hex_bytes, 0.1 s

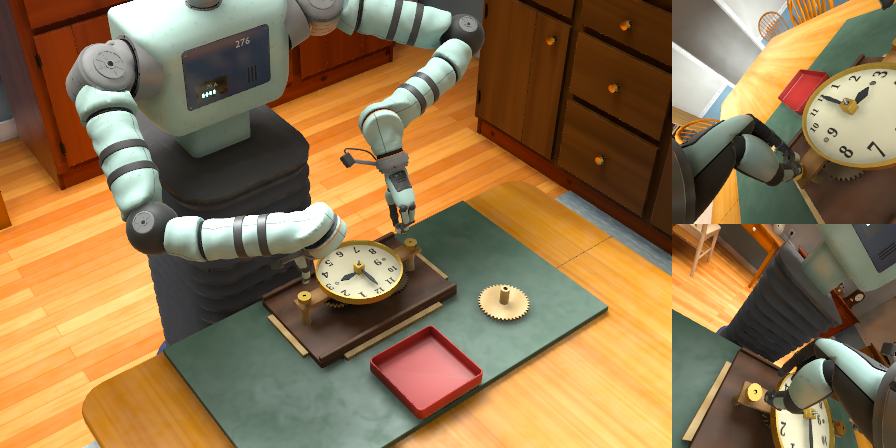R -96 1105 1207, 0 100 0, -28 0 96, 14, tips 13 21 104, 13 58 105, 5 36 62. L 91 1119 1352, 0 100 0, -47 0 88, 7, tips 14 -25 104, 13 -52 105, 6 -38 52. Base. Camera 1264, -2 63 77, 100 3 0

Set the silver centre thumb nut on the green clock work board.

7698117F17F98015C8D4E8008008008008008008008008006F284D84D8037FF8A4FFF800800800800800800800800800800800800
